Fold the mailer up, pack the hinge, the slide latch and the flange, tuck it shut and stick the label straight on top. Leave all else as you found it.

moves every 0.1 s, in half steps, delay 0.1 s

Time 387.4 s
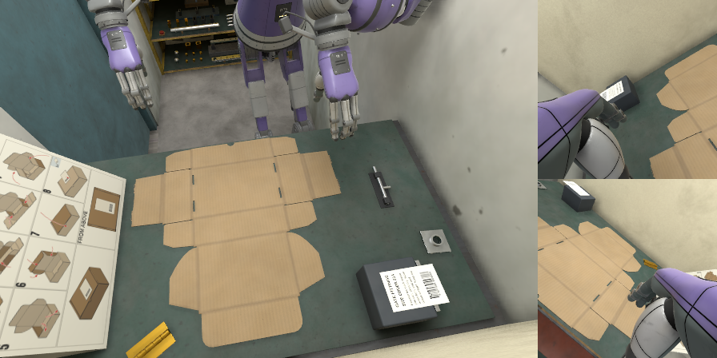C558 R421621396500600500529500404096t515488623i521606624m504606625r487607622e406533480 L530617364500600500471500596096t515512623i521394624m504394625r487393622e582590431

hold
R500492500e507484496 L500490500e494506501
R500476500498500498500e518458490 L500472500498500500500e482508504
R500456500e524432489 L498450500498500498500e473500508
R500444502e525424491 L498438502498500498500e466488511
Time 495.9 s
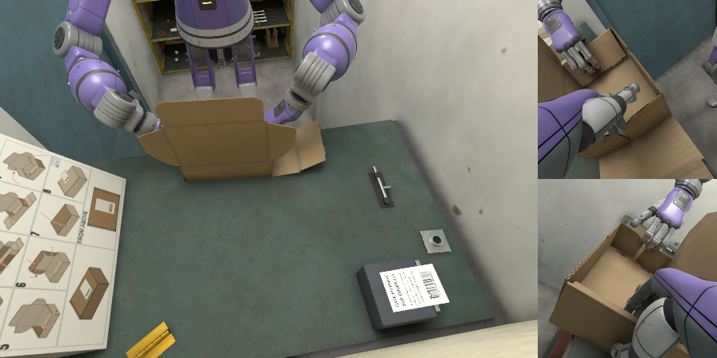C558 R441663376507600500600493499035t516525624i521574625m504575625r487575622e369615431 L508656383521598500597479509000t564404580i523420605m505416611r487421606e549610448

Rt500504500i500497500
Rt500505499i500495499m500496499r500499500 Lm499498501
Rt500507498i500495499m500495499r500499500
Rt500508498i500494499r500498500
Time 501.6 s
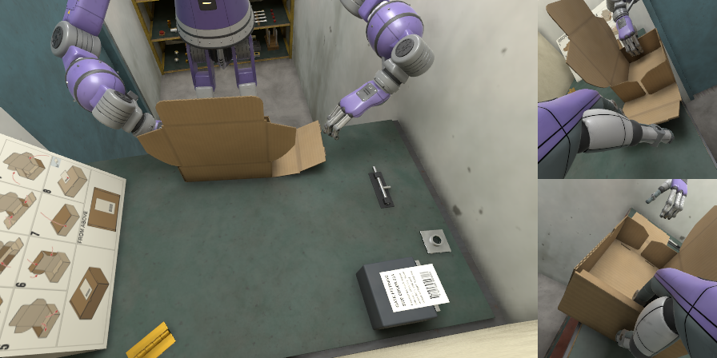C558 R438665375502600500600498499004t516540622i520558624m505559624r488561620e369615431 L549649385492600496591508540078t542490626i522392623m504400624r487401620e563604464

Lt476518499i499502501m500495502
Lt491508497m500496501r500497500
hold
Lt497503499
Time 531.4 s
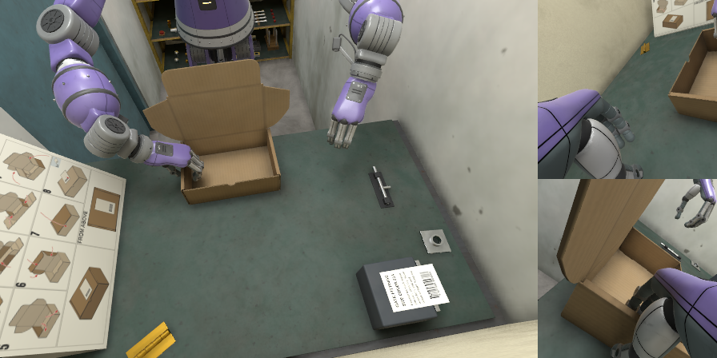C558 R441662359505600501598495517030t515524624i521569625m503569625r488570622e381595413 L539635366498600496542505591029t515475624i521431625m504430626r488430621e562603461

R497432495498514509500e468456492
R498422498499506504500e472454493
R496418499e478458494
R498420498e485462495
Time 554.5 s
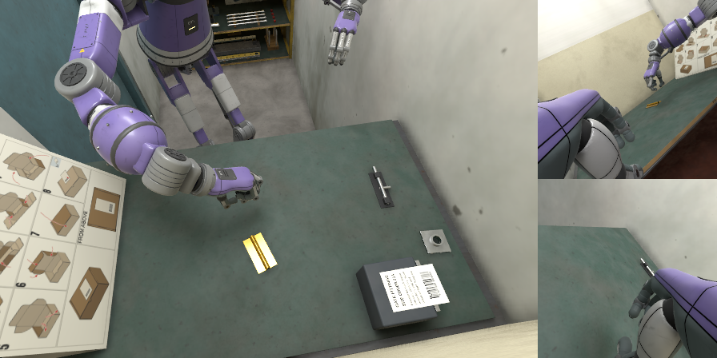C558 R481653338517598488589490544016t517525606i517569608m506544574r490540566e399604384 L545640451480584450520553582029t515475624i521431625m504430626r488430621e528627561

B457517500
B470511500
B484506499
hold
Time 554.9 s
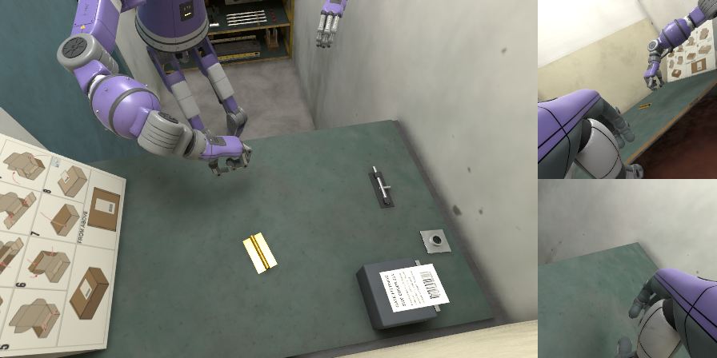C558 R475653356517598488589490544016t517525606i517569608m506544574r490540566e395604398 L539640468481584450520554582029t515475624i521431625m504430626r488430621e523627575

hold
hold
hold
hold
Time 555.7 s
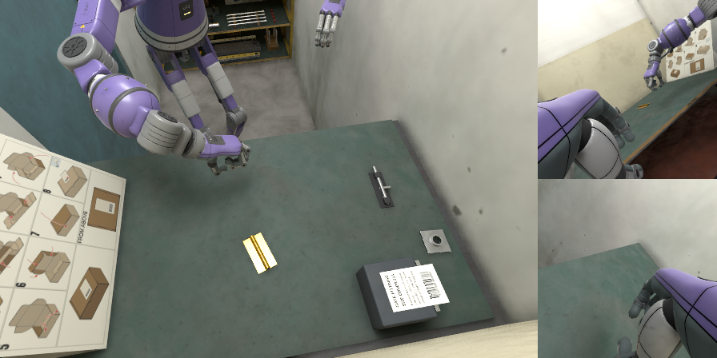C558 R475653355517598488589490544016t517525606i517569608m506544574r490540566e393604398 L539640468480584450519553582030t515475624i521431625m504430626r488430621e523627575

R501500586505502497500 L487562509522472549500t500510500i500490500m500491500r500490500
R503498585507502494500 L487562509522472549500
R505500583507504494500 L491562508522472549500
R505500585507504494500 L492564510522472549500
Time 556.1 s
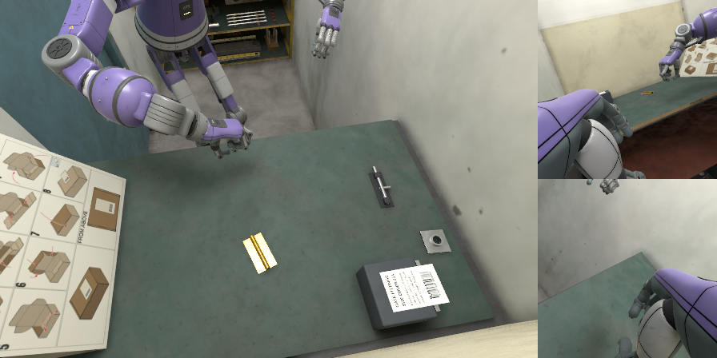C558 R476653372519598491590486541016t517525606i517569608m506544574r490540566e381605399 L536653470461582458487540591049t515485624i522421625m504421625r488420622e521627578

R503500585507502496500e464496505 L494564511522472547500
R503500585507502496500e472492504 L497566513522470547500
R505500583507502494500 L497566517522470547500
R505502583507502494500 L498566519522470547500
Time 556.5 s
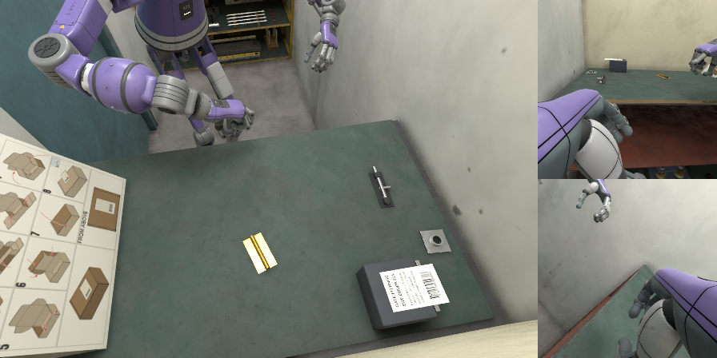C558 R477653390522597495590482539016t517525606i517569608m506544574r490540566e375604400 L534665472443572460458516589050t515486624i522420625m504421625r488420621e520628579

R503504585505502497500 L496568519523470544500e499498504
R503504583505502497500 L498566519523470544500e500498502
R502510581505502497500 L499568523523470544500e498502500
R502518579505502497500 L499568525521468543500e496506499
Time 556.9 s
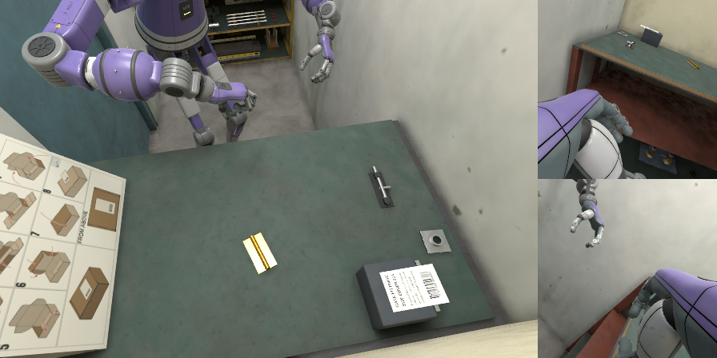C558 R478654407525597498590478536016t517525606i517569608m506544574r490540566e372605401 L533679476430558457440485579050t515486624i522420625m504421625r488420621e519628579

R500526580505502497500 L499570527523468542500e494508499
R498532578 L500570529525468542500e495510497
R496542572502500498500 L498572529525466542500e495510497
R496548568502500498500 L499572533525466542500
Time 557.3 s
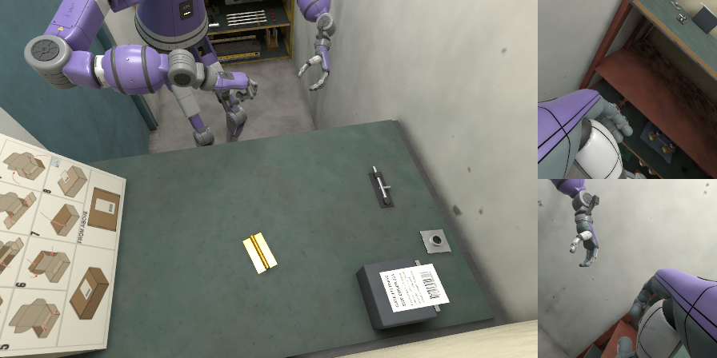C558 R479659423526596500591475534016t517525606i517569608m506544574r490540566e372609402 L533692481425543449433454559050t515486624i522420625m504421625r488420621e518630579

R493554565 L499572535525466542500
R492558563 L499572537527466541500
R492560559 L498572541526466540500
R492560559 L499572545526464538500
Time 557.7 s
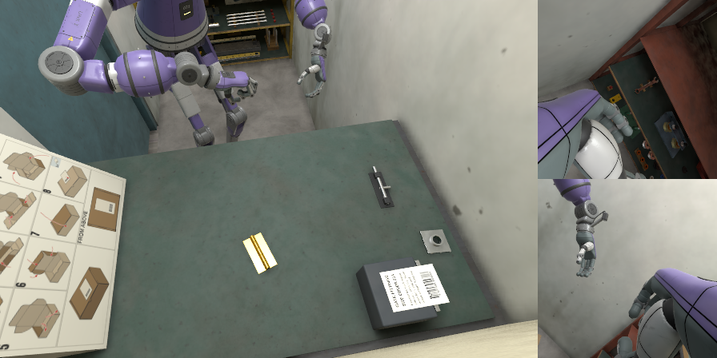C558 R478671436527596501590474534016t517525606i517569608m506544574r490540566e373619405 L533707488428531438440426532050t515486624i522420625m504421625r488420621e516633577

R492560559 L499572547528464537500
R493556555 L500572549528464537500
R495538534 L502570551530464537500
R498516513 L501572557530464537500
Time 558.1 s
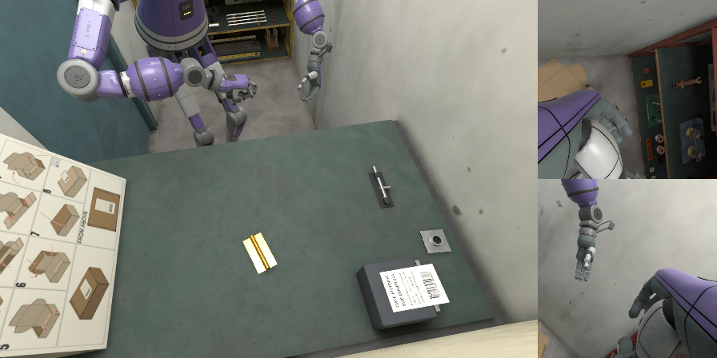C558 R476682448527596501590474534016t517525606i517569608m506544574r490540566e374629410 L533721497438526426458409503050t515486624i522420625m504421625r488420621e514637575

L506570558530462535500
L503566555529464533500
L503540534519478521500
L502516512
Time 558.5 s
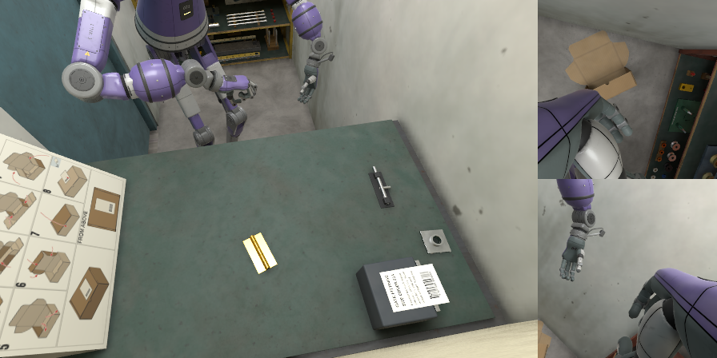C558 R476683448527596501590474534016t517525606i517569608m506544574r490540566e374630411 L535735508451529418484404476050t515486624i521420625m504421625r488420621e513641571

L500502502502500500500
hold
hold
hold
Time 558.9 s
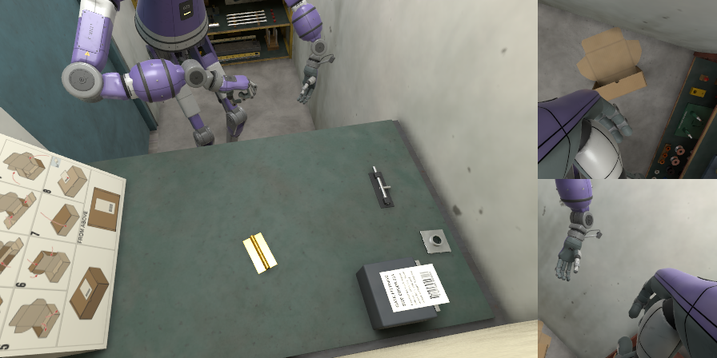C558 R476683448527596501590474534016t517525606i517569608m506544574r490540566e374630411 L535736509452530418485404474050t515486624i522420625m504421625r488420621e513641571

R498510500e498512502 L498510502e498510500
R498524502502500502500e495534505 L496524503e492528502
R496540503e494558509 L496540503502500502500e488546502
R498548502e492568512 L498548502e486558501
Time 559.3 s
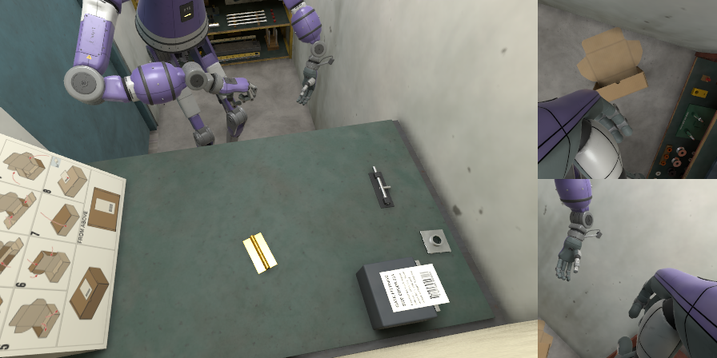C558 R476688449527596502590474534016t517525606i517569608m506544574r490540566e373636412 L534741510452530418486405474050t515486624i521420625m504421625r488420621e512646571

R500554500e492568512 L500554502e487560495
R500552500e496564511 L500552500e489558494
R500548500e495558507 L502546498e491552498
R502540500e497554505 L502540498e494548501
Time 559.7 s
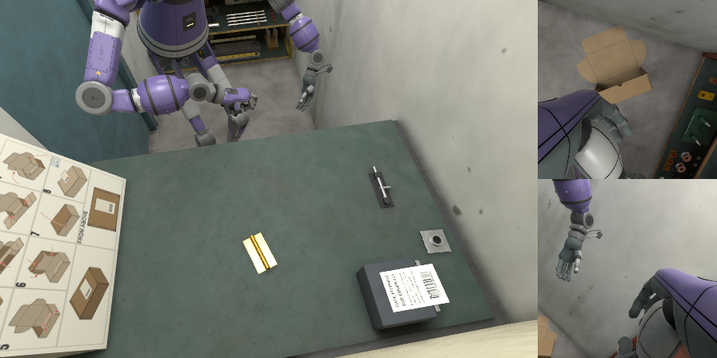C558 R476698449527596502591474534016t517525606i517569608m506544574r490540566e372649414 L534751510452530418486405473050t515486624i521420625m504421625r488420621e509658571

R500544500e497556507 L500544498e493550497
R500542500e495554507 L502542498e493548497
R502540500e497552507 L502542500e493546497
R502540500e497550507 L502540498e491546498
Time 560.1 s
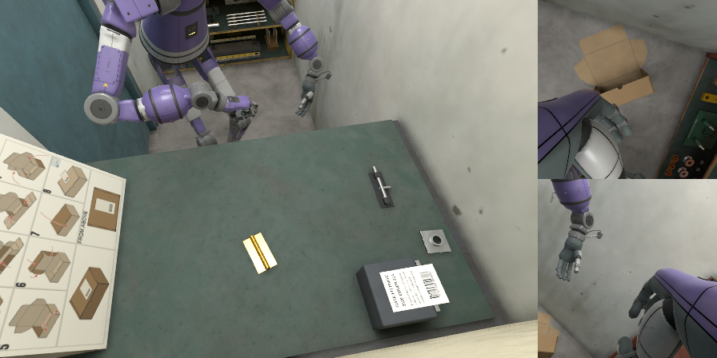C558 R476707449527596502590474534016t517525606i517569608m506544574r490540566e371660415 L534760509452530418486405473050t515486624i522420625m504421625r488420621e508668570

R502542498e496552509 L500542498e491550496
R500540498e496552509 L502540498498500500500e491548498
R502530498498500498500e495552507 L502532498498500498500e491544506
R502516500e497538507 L504516497e489530506
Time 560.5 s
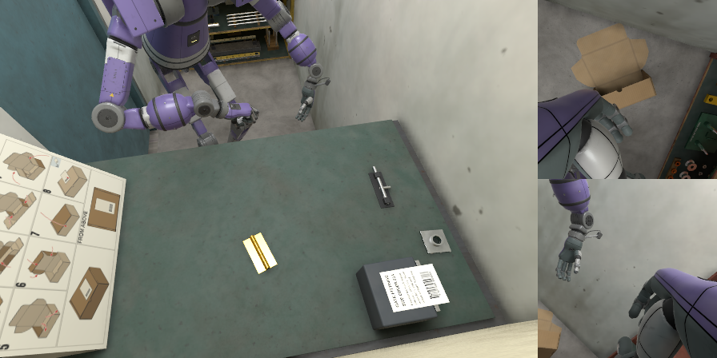C558 R476715448527596501590474534016t517525606i517569608m506544574r490540566e371671417 L535768509452530418485405474050t515486624i522420625m504421625r488420621e506678570

hold
R500500500
hold
hold
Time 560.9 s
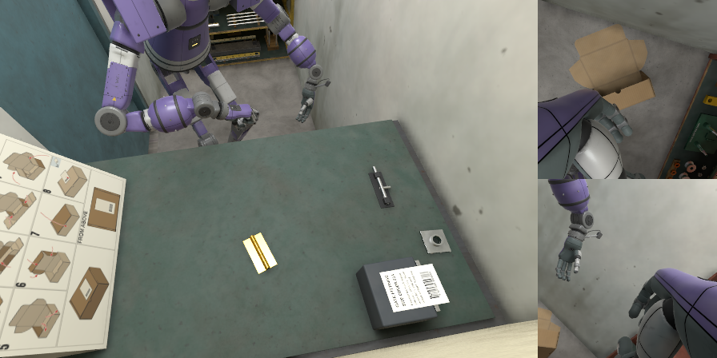C558 R476715448527596501590474534016t517525606i517569608m506544574r490540566e371673417 L535768509452530418485405474050t515486624i522420625m504421625r488420621e505679570

hold
R500504500 L500504500
R500510500e499512504 L498510500e495512497
R500520500e497526507 L498520500e493524497
R498530500e497536507 L498530502e494534499
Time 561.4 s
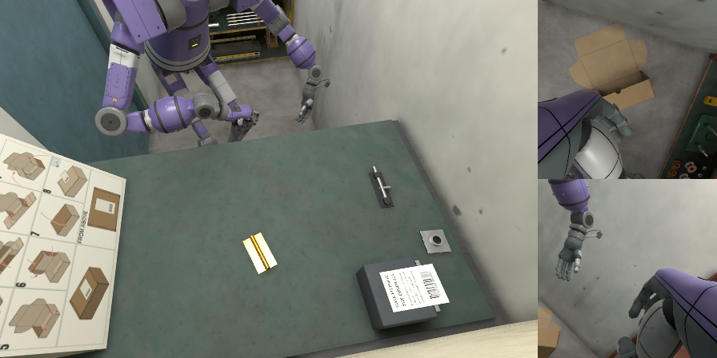C558 R476718448527596501590474534016t517525606i517569608m506544574r490540566e370675418 L535770509452530418485405474050t515486624i522420625m504421625r488420621e505682570

R498538500e499544504 L500538502e495540497
R500548500e499550504 L498548500e494548493
R500554500e499552506 L500554500e496552489
R500556500e499552506 L500556500e497552486
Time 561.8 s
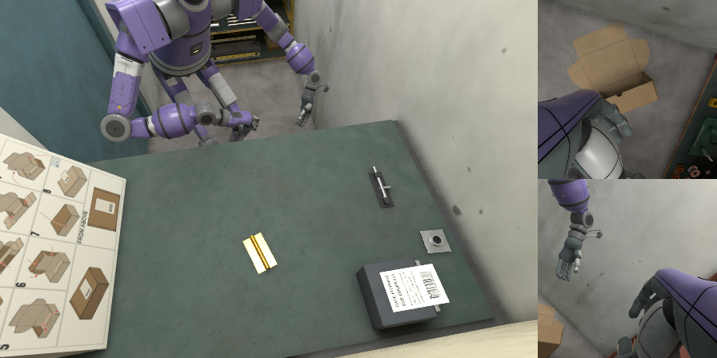C558 R476727448527596501590474534016t517525606i517569608m506544574r490540566e370685419 L535780509452530418485404474050t515486624i522420625m504421625r488420621e504691568

R500550500e501550504 L500550500e498546492
R500546500e500550502 L500546500502500502500e500544498
R500546500e500550500 L500546502e500546498
R500550500502500502500e502554502 L500548500e498548498
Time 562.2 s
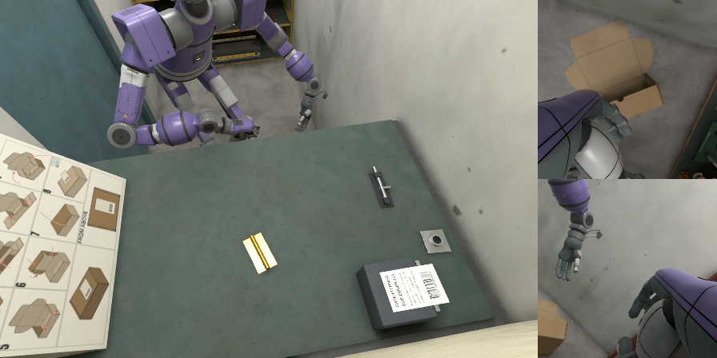C558 R476737448527596501590474534016t517525606i517569608m506544574r490540566e370695420 L535790509451530418486405473050t515486624i522420625m504421625r488420621e504701567

R502544500e502552500 L500544500e498546500
R500544502e502552500 L500546500e498546500
R500546500e500552500 L498548500e498546500
R500546500e500552500 L500546498e498546502
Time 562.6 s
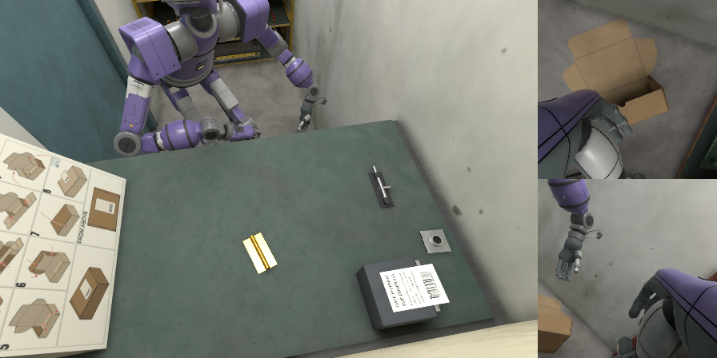C558 R476747448527596502590474534016t517525606i517569608m506544574r490540566e370706420 L534799509451530418486405473050t515486624i522420625m504421625r488420621e503710567

R500544500e500552500 L500544500e498546502
R500544500e500552498 L502542500e498544502
R500544500e500552498 L500544500e498544502
R500546500e502554498 L500546500e500546502
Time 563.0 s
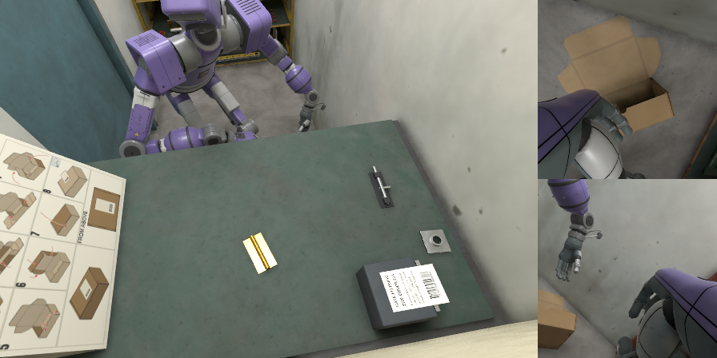C558 R476756448527596502590474534016t517525606i517569608m506544574r490540566e370716419 L535808509451530418486405473050t515486624i522420625m504421625r488420621e503720567

R500546500e500554500 L500546500e498546502
R500544500e500554500 L500544500e498546500
R502542500e502552500 L500542500e498544500
R502544500e502552500 L502544500e500544500
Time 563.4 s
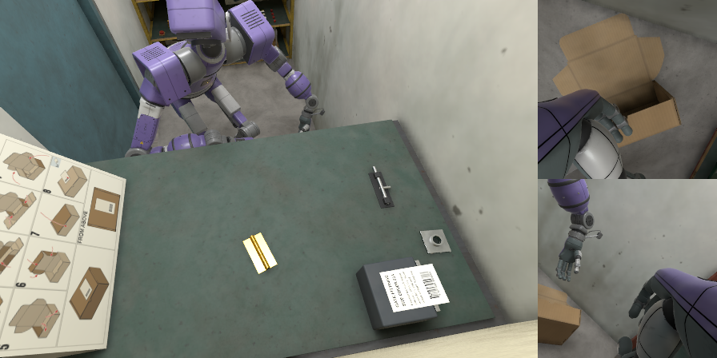C558 R476765448527596502590474534016t517525606i517569608m506544574r490540566e370727419 L534817509451530418486405473050t515486624i521420625m504421625r488420621e503729567

R500542500e500550500 L502544498e500544500
R500540500e500548498 L502542498e498542500
R500540498498502498500e500546500 L500540500498500498500e498542500
R500542500e498548502 L500542500e498542498
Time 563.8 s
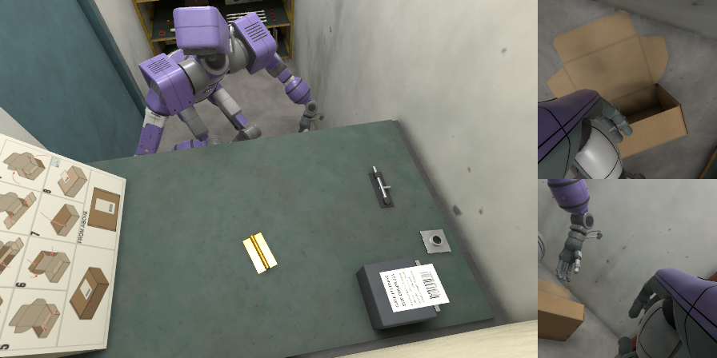C558 R476773448527596501590474534016t517525606i517569608m506544574r490540566e370737419 L535826509451530418486405474050t515486624i522420625m504421625r488420621e503738567

R500540500e500546502 L500538500e498540498
R500532500e502544500 L502532498e496536503
R500520500e500532502 L502522500e496526503
R500512500e501518504 L500512500e496514501
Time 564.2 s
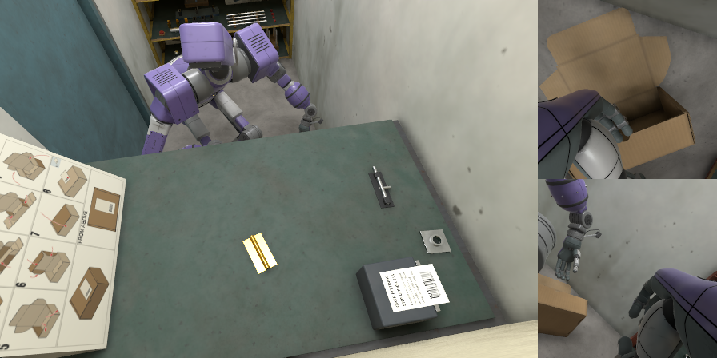C558 R476780448527596501591474534016t517525606i517569608m506544574r490540566e370746419 L535833509452530418485405474050t515486624i522420625m504421625r488420621e503745567

Re501506504
hold
hold
L498520500t500494500i499505500m500505500r500505500
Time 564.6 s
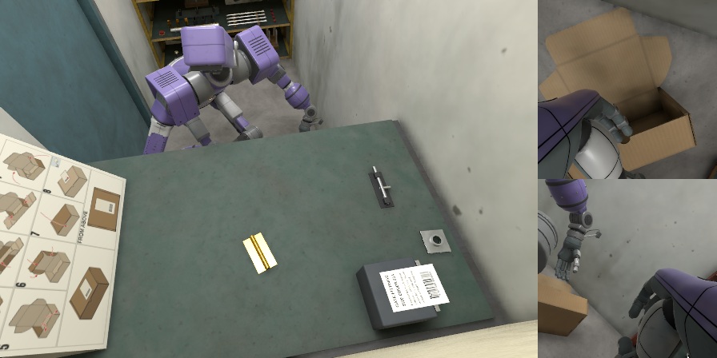C558 R476780448527596501591474534016t517525606i517569608m506544574r490540566e370747420 L535833509452530418485404474050t515486624i522420625m504421625r488420621e502746567

L498540502500498500500
L498552502i500505500m500505500r500505500
L496552503t500500501i500501500m500501500r500504500
L493548497t501492499i500505499m500502499
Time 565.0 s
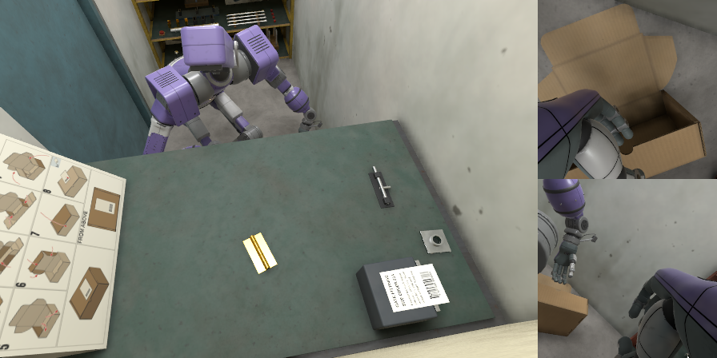C558 R476781448527596501591474534016t517525606i517569608m506544574r490540566e370747420 L535842509452529417486404475039t515481624i521426625m504426625r488426622e503751560

L486542491t500499500i500502500m500501500
L478528480t500495499i500503500m500502500
L472512471t501488497i500507499m500505499
L469504470t500502500i500499500m501500500
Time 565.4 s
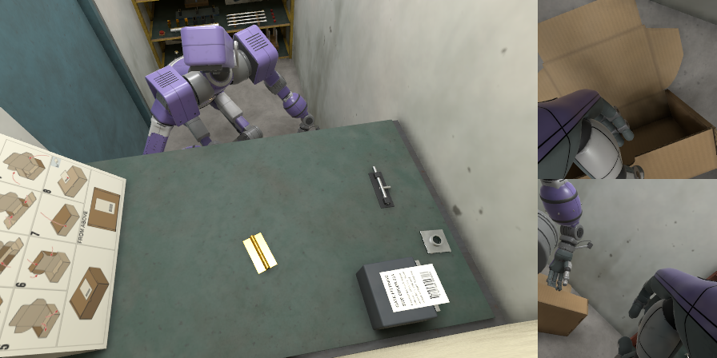C558 R476781448527596501591474534016t517525606i517569608m506544574r490540566e370747420 L530848506452529417485404474030t515474623i521430625m504429625r488427622e502754556

L471502469m500499500
L476502474t499508502i500496501
L477500478
L485500487
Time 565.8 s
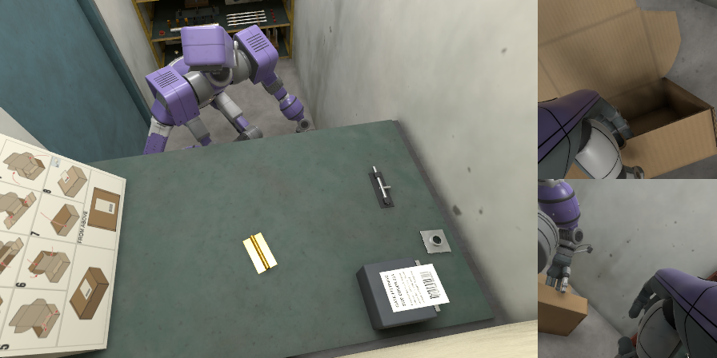C558 R476781448527596501591474534016t517525606i517569608m506544574r490540566e370747420 L525848501452530417485405474035t515479624i521428625m504428625r488427622e498754557

hold
hold
Lt500496500i500503500m500502500r500503500
Lt500494500i500505500m500504500r500505500
Li500505500
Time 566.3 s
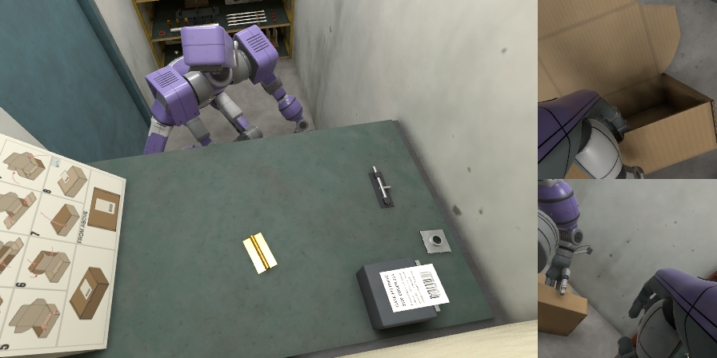C558 R476781448527596501591474534016t517525606i517569608m506544574r490540566e370747420 L524848500452530417485404474030t515476624i521430625m504430625r488430622e498755557

Lt500495500i500505500m500504500r500505500
Lt500496500i500505500m500504500r500505500
Lt500496500i500505500m500504500r500505500
Lt500496500i500505500m500504500r500505500
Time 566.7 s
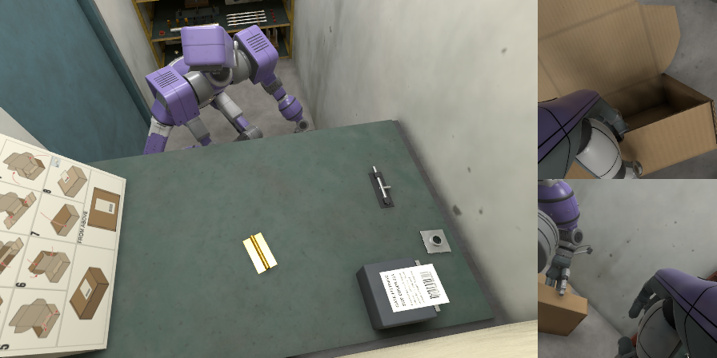C558 R476781448527596501591474534016t517525606i517569608m506544574r490540566e370747420 L524848500452530417485404474019t515470624i521437625m504435625r488436622e498755557

Lt500496500i500505500m500504500r500505500
Lt500496500i500505500m500504500r500505500
Lt500496500i500505500m500504500r500505500
Lt500496500i500506500m500504500r500505500
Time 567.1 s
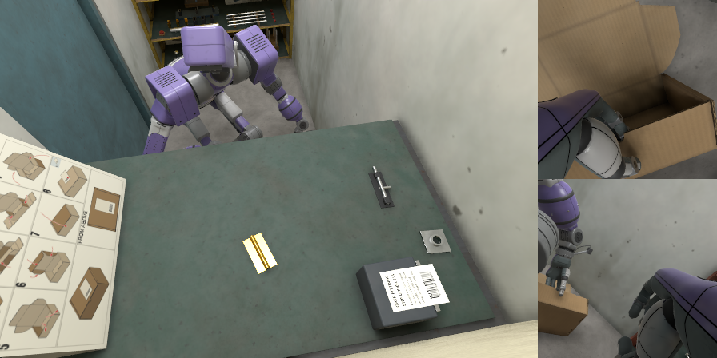C558 R476781448527596501591474534016t517525606i517569608m506544574r490540566e370747420 L524848500452530417485404474009t515466624i521443626m504440625r488442622e498755557

Lt500495500i500506500m500504500r500505500
Lt500495500i500506499m500504500r500499500
Lt500495500i500501499m500504500
Lt500500499m500504500
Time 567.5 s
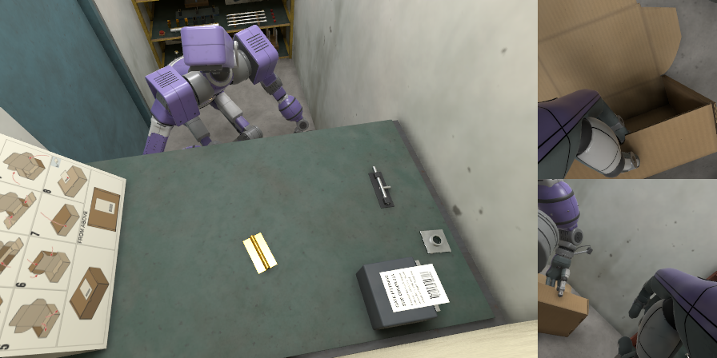C558 R476781448527596501591474534016t517525606i517569608m506544574r490540566e370747420 L524848500452530417485404474001t515462625i521446626m504444625r488443622e498755557

Lt500501499m500505500
Lt500491497i499507498m500502499r500502499
Lt502476491i499514495m501504497r500503499
Lt504464483i499520491m501507495r500505498
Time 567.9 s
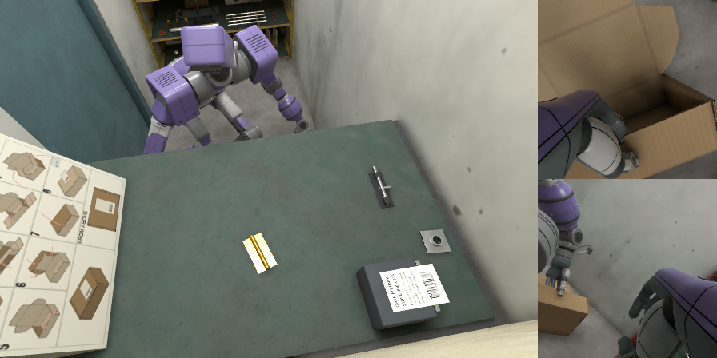C558 R476781448527596501591474534016t517525606i517569608m506544574r490540566e370747420 L524848500452530417485404474000t515460624i521446626m504445625r488443621e498755557

Lt505465481i498522489m501510494
Lt505467482r500505498
Li499523488
Li498523489
hold
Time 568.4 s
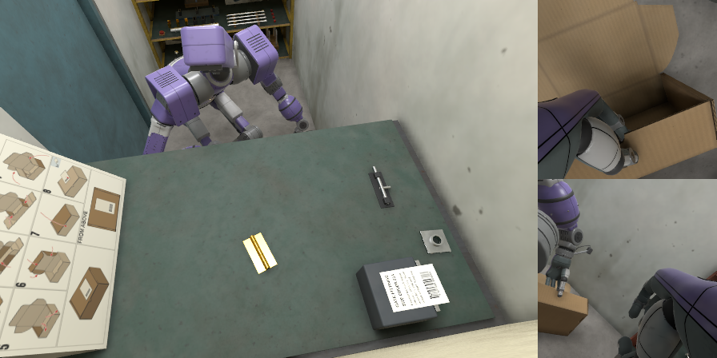C558 R476781448527596501591474534016t517525606i517569608m506544574r490540566e370747420 L524848500452530417485404474000t515458624i520446626m504445625r487444621e498755557

hold
L489478498
L479454496
L473440497
L474438495t504468483i499524488
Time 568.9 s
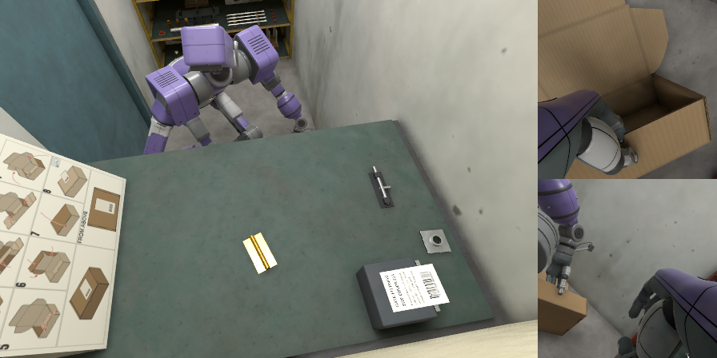C558 R476781448527596501591474534016t517525606i517569608m506544574r490540566e370747420 L521841499452530417485405474000t516458624i520446626m504446624r487446620e495751564

L477436497
L481442496
L487464498
L496484499
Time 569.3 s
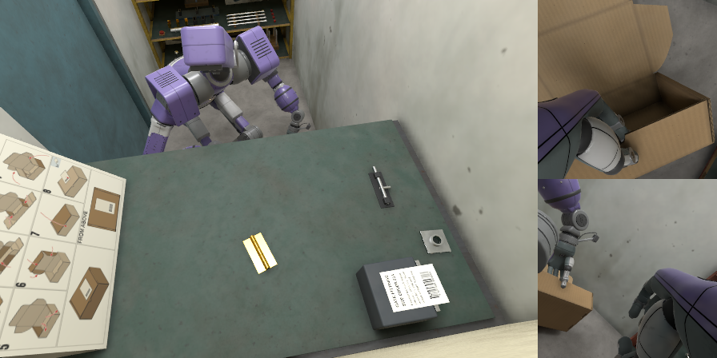C558 R476781448527596501591474534016t517525606i517569608m506544574r490540566e370747420 L517830499452530417485405474000t516458624i522446626m504446624r487446621e492744572

hold
hold
L498492498500516500500t504464479i497526486m500511494
L495482497500532500500t505461476i497528484m500512493r501504499
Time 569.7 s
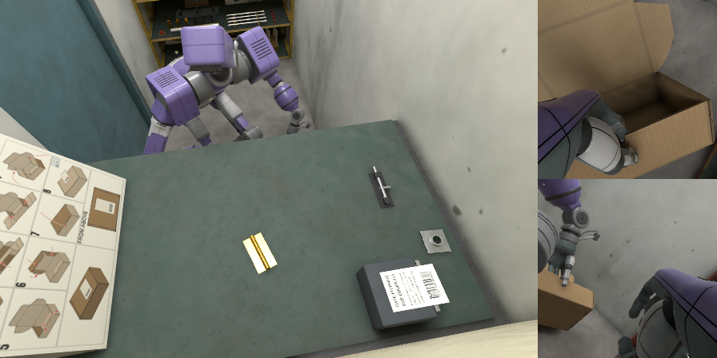C558 R476781448527596501591474534016t517525606i517569608m506544574r490540566e370747420 L516829499450530419484405475000t516458624i522446626m504446624r487445621e493744572

L497474495500540500500
L495474495500540500500t505460476m502511494
L496476493500542500500
L497478495500540500500t505460475r501504499
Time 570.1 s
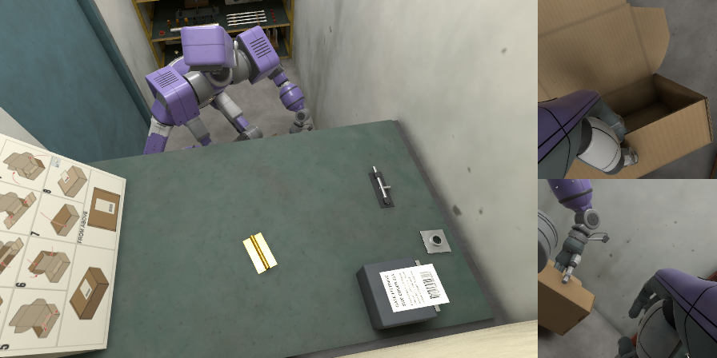C558 R476781448527596501591474534016t517525606i517569608m506544574r490540566e370747420 L515824498429530437478405480000t516458624i521446626m503446624r488446621e502742571

L499484496500526500500
hold
hold
hold
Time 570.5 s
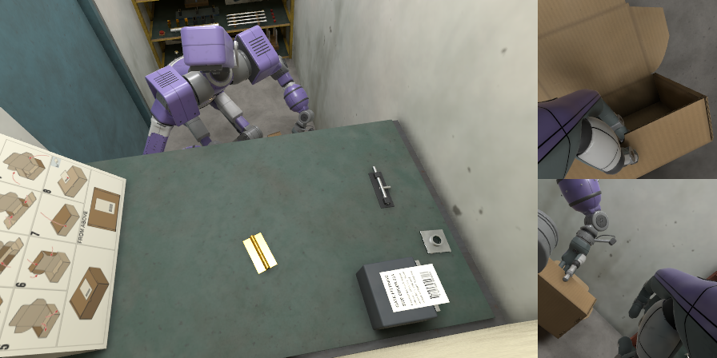C558 R476781448527596501591474534016t517525606i517569608m506544574r490540566e370747420 L514822498422530445476405483000t516457624i521446626m504446624r488446621e506742570

hold
hold
L500500498
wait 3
R500498500 Lt505461476i497529483r500505498
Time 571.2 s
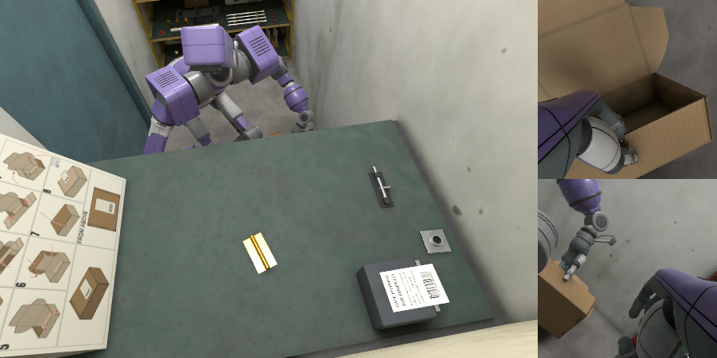C558 R476781448527596501591474534016t517525606i517569608m506544574r490540566e370747420 L514822498422530445476405483000t516457624i521446626m504446624r488446621e506742570

R500494500e500494502 L500494500e502492502
R500488500e498488502 L500488500e502486502
R498480500e499482504 L500480500e500480502
R500474500e499476504 L500472500e498476502
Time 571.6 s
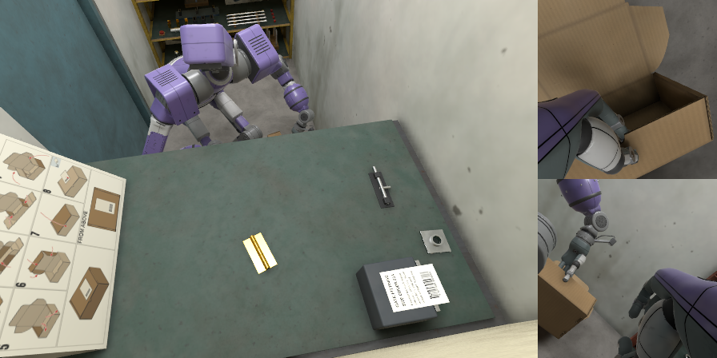C558 R476778448527596501591474534016t517525606i517569608m506544574r490540566e370745420 L514820498422530445476405483000t516458624i522446626m504446624r488447621e506740570

R500466502e501470504 L500466500e498470502
R500458500e500462502 L502458500e498464502
R500454500e500458502 L502454500e499460504
R500446500e500454502 L502446500e499454506
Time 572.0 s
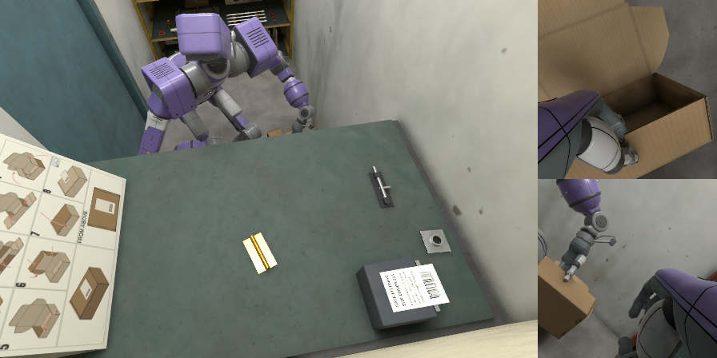C558 R476770448527596501591474534016t517525606i517569608m506544574r490540566e370737420 L514812498422530445476405483000t516458624i522446626m504446624r488447621e506733571

R500446500e500452502 L500448500e497454505
R500448500e498450502 L500450498e496456503
R500454500e499452504 L500452498e496458501
R500456500498498498500e499452504 L502454500e496458501
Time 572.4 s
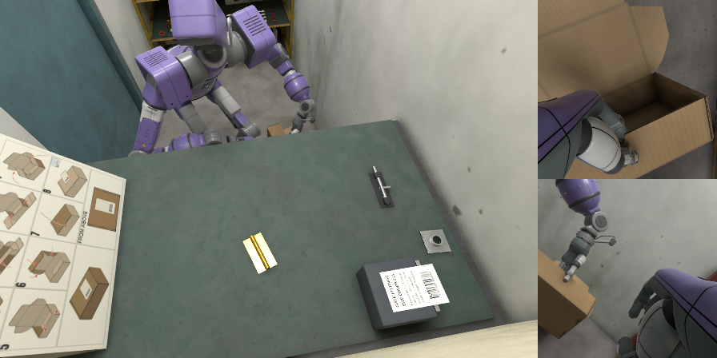C558 R476759448527596501591474534016t517525606i517569608m506544574r490540566e370727421 L514801497422530445476405483000t516458624i522446626m504446624r488447621e505724571

R500456500e499450504 L502454500500500498500e496458501
R500456500500500500500e499450504 L500458500e496458501
R500458500e499450504 L500458500t504462476r501506497e496458499
R500456500e499450504 L500456500e496458499
